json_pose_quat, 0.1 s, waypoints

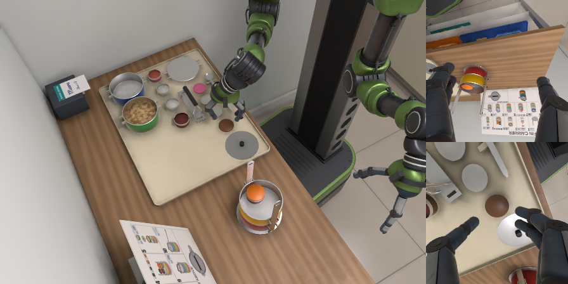R 403 -39 71, 0 1 -100, -80 60 1, 57, tips 0 -38 145, 12 37 147, -12 36 147. L 342 476 204, 38 -19 -91, 45 89 0, 126, tips 0 75 145, 12 -74 147, -12 -74 147. Base. Camera 879 571 1139, -30 -44 -85, -79 62 -4
{"right": {"position": [0.403, -0.039, 0.071], "rotation": [0.002, -0.447, 0.894, 0.006], "gripper": 0.057, "thumb": [0.000, -0.038, 0.145], "index": [0.012, 0.037, 0.147], "middle": [-0.012, 0.036, 0.147]}, "left": {"position": [0.342, 0.476, 0.204], "rotation": [0.211, 0.228, 0.949, -0.050], "gripper": 0.126, "thumb": [0.000, 0.075, 0.145], "index": [0.012, -0.074, 0.147], "middle": [-0.012, -0.074, 0.147]}, "base": [0.000, 0.000, 0.000]}

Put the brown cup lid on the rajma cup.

{"right": {"position": [0.401, -0.041, 0.069], "rotation": [-0.001, -0.447, 0.895, 0.006], "gripper": 0.058, "thumb": [0.000, -0.037, 0.145], "index": [0.012, 0.036, 0.147], "middle": [-0.012, 0.037, 0.147]}, "left": {"position": [0.343, 0.477, 0.203]}}
